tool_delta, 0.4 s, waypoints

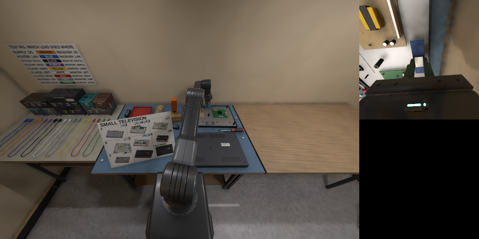R 259 710 893, 17 98 0, 1 0 100, 21. Base. Head 0 45. Camera 757, 0 71 71, 100 0 0

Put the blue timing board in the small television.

R501500509500500500479 B500500500
